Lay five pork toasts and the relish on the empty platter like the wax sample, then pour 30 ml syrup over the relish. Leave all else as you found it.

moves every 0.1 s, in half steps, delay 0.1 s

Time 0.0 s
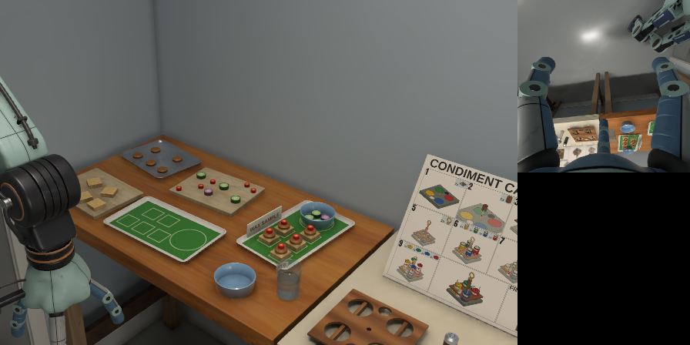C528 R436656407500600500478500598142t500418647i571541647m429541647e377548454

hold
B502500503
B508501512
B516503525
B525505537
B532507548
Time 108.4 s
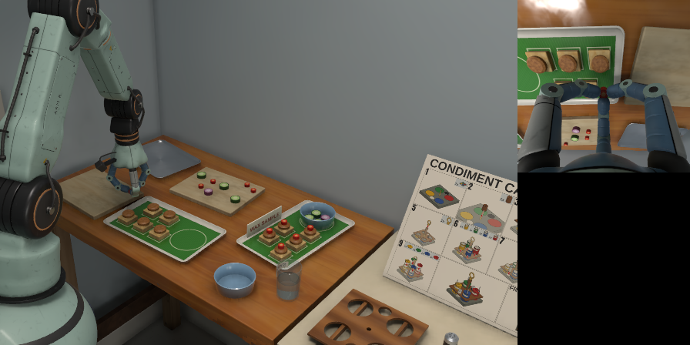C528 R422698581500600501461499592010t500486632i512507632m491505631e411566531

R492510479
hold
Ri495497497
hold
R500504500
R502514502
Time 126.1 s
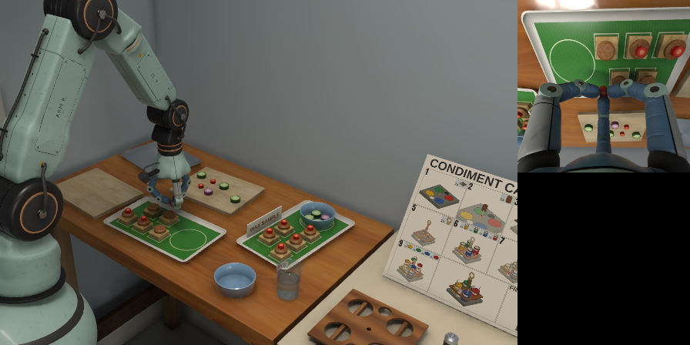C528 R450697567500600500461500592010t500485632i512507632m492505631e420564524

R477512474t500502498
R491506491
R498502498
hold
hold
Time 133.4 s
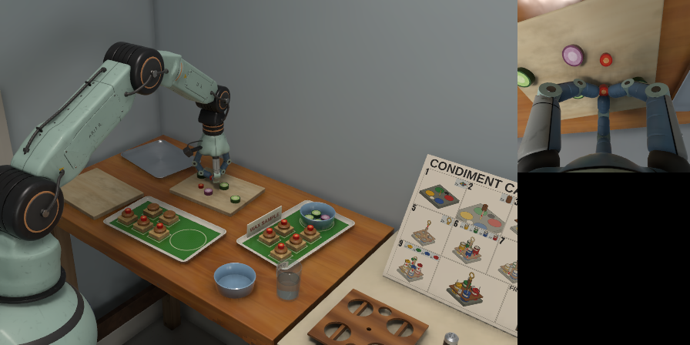C528 R473708624500600500478500598010t500484632i513508632m494503631e436603558

R442452442t500503498
R430470431t500504498i495497497m504498498
R426484425i494497496m504498497
R426494423i494496496m505498497
R426500423
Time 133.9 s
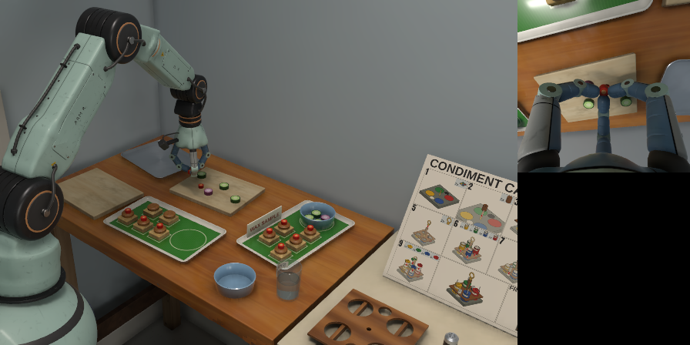C528 R458697608501600501478499598009t500485632i513508632m494503631e426581546

R428504425t500504497
R432506431
R442510442
R459514458
R477514476
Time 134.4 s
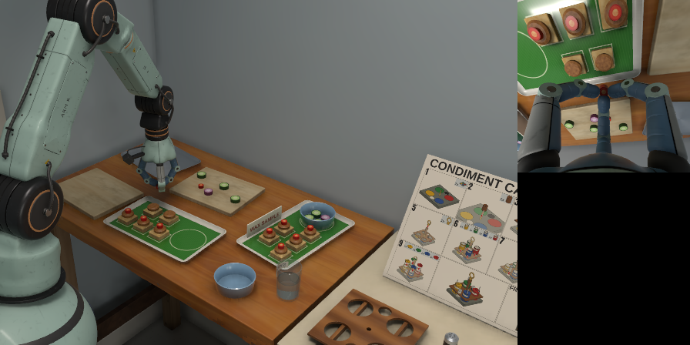C528 R439698589501600501478499598009t500485632i513508632m494504631e418570535

hold
hold
R500500500
hold
R500506502
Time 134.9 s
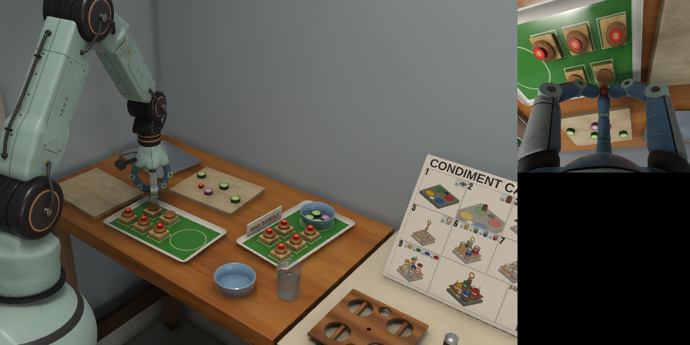C528 R436699586500600500478500598009t500485632i513508632m494504631e417569534

R502518504
R504530504
R504538504
R502534504
R500526502i493497496m504498498
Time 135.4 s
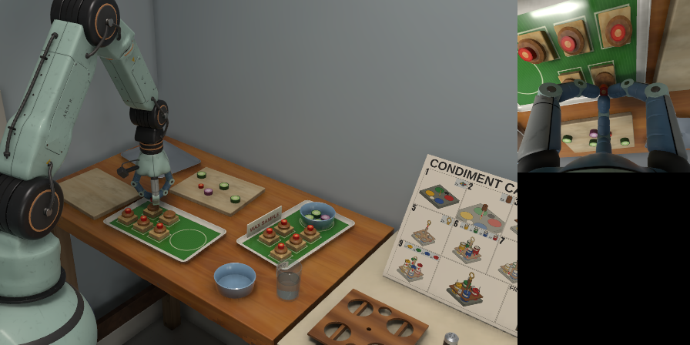C528 R437707587500600500478500598009t500485632i513508632m494504631e419573540

R500516500
hold
hold
hold
Rt500502499i497498498m502499499
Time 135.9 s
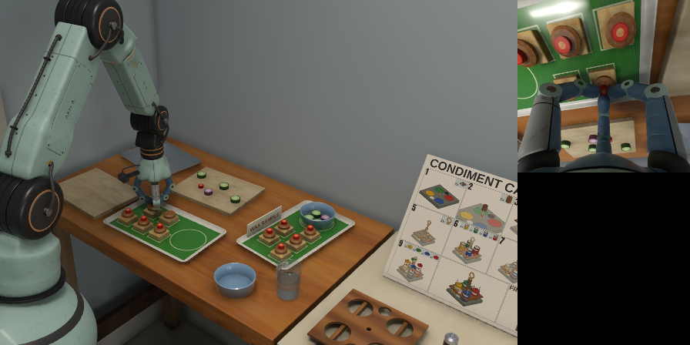C528 R437709587500600500478500598009t500485632i512508632m494504631e420575541

Rt500501500i499500500m501500500
Rt500498500i502501500m498501500
Rt500495500i504502500m496502500
Rt500492501i507503500m488507500
Rt500494500
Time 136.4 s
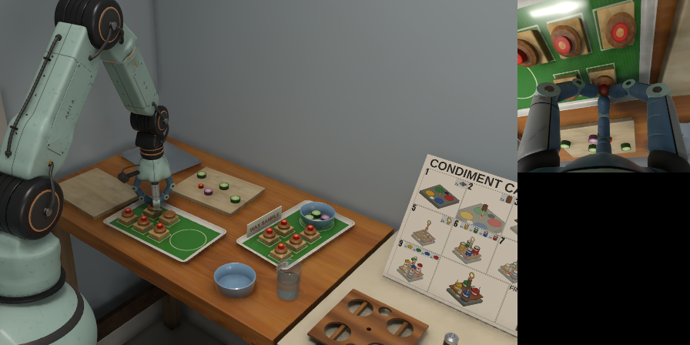C528 R437709587500600500478500598018t500480632i516510632m489506632e420575541

Rt500498500i503501500
hold
R500492500i500499500
R500478500m499500501
R509462509500504500500
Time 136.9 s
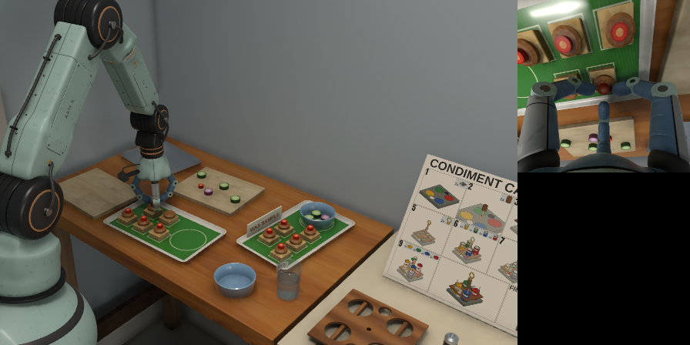C528 R437708587500600500478500598028t500478632i519511632m482511632e420574540

R525450528500510500500
R543454548500516500500
R557470564500522500500
R568486573500524500500
R570496575500526500500
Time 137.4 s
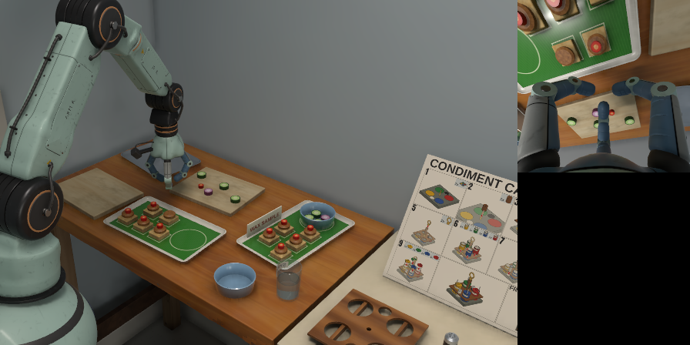C528 R447697599500600500492500600028t500478632i519511632m481511633e421574540

R568502571500526500500
R565506568500522500500
R552512557502516500500
R536516540502510498500
R520512522
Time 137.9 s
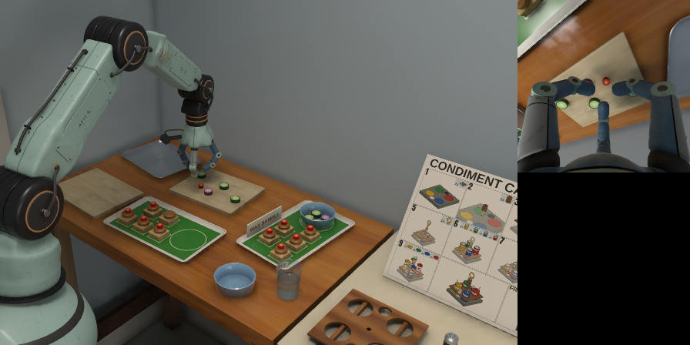C528 R464699616499600500511501599028t500478632i519511632m481511633e430589551

hold
R502502502
R500500500
hold
R500508500
R500522500500502500500
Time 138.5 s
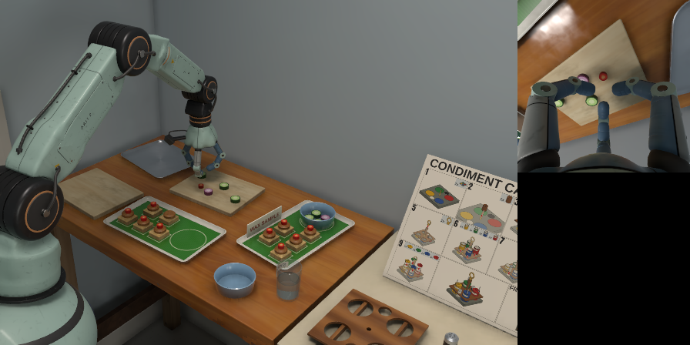C528 R465700618500600500512500599028t500478632i519511632m481511633e431592553

R500536498
R500548498
R502548498
R500536500
R500520500
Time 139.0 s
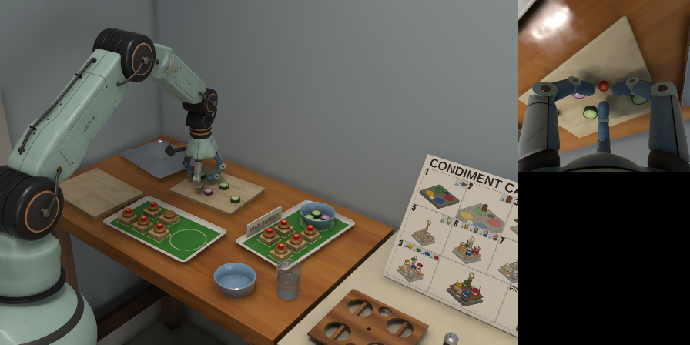C528 R466710618500600500513500599028t500478632i519511632m481511633e433597555

R500508500
hold
hold
Rt500505501i496498501m505497500
hold
Ri496498500m505497500
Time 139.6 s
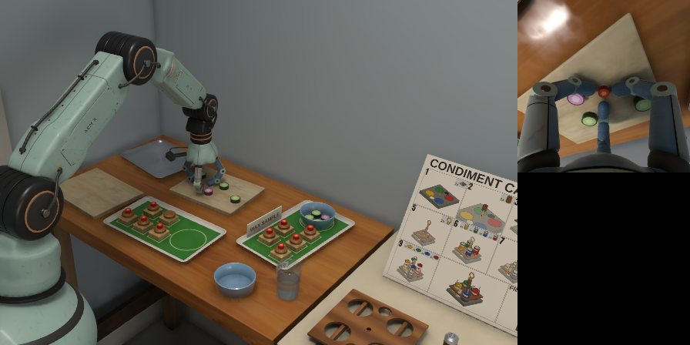C528 R466713618500600500513500599026t500479632i518510632m482510633e433598556

Rt500504500i495497500m505497500
Rt500504500i495497500m505497500
Rt500502500i498499500m505497500
Rt500499499i501500499m505497499
Rt500501499i498498499m501499499
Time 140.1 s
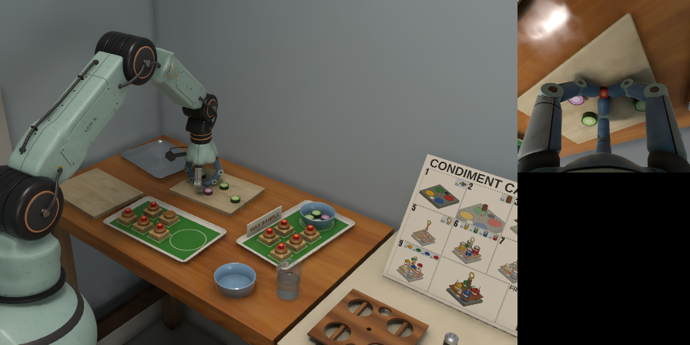C528 R466712618500600500513500599013t500485634i513508634m489506633e433598556

Rt500504498i494496497m503499497
Rt500506497i492496495m504498496
R500498500i493496496
R500484500
R498464496500498500500
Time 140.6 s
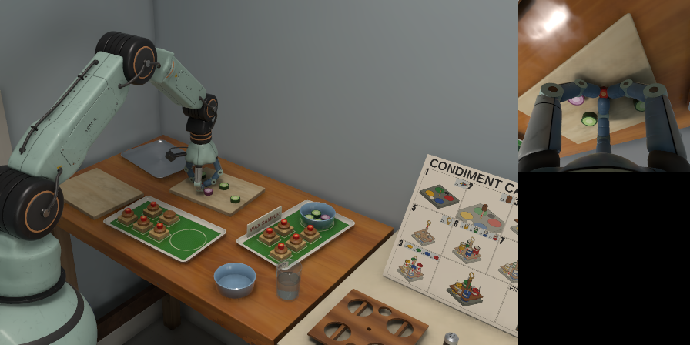C528 R466712618500600500513500599010t500486632i512508633m491505632e433598556

R490442479500492500500
R481432458500486502500
R471442433500480502500
R461462414500476500500i494495496m505498497
R456482404498474500500t500505497i494495495m506497496
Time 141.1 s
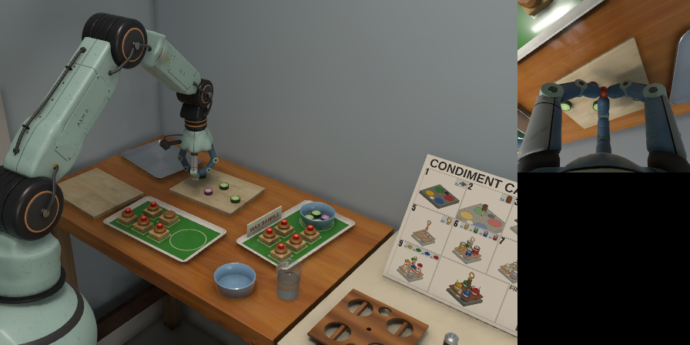C528 R462699609500600501503499600010t500486632i511507633m491505632e429584547

R455494400498474500500i493495495
R456502404498478500500
R458506410498482500500
R469512433498486500500
R481516456498492502500
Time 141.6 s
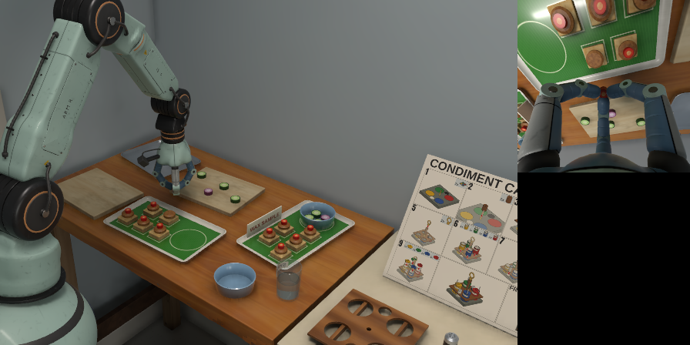C528 R450697583501600501482499598009t500486632i511507633m491505632e422569532

R492512479
hold
hold
hold
R500514502
